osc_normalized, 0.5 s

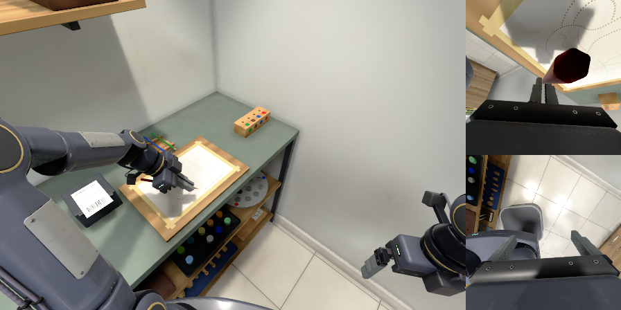R 241 -270 165, 0 0 -100, 0 -100 0, 110. L 428 234 75, 20 -54 -82, 94 33 1, 6. Base. Camera 51 17 627, 69 14 -71, 20 -98 0

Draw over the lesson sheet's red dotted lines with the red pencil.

[0.000, -0.002, 0.000, 0.000, 0.000, 0.000, -1.00, -0.038, 0.067, 0.027, 0.592, 0.108, -0.448, 0.99, 0.000, 0.000, 0.000]
